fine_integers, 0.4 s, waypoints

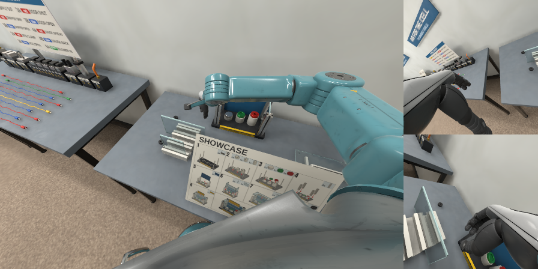R 531 -184 989, 6 -2 -100, 98 -21 6, 23, tips 15 28 124, 24 66 125, 7 66 125. L 424 377 1212, 0 0 -100, -100 0 0, 96, tips 15 12 123, 21 -106 124, 4 -106 125. Base. Head -20 52. Camera 128 -25 1389, 58 -21 -79, -34 -94 0
53139,-18351,98905,24029,19406,590,2300,1481,2798,12390,2379,6591,12531,671,6604,12520,42352,37730,121247,22197,-22199,-14,9600,1519,1203,12308,2117,-10568,12423,411,-10621,12529,0,0,0,-3467,9064

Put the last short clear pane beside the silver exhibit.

49278,-2621,96304,27805,13345,426,2384,1479,2727,12401,2375,6666,12529,673,6655,12516,42337,37727,121259,22190,-22199,4,9600,1519,1203,12308,2117,-10568,12423,411,-10621,12529,-10,-15,-4,-3460,9062
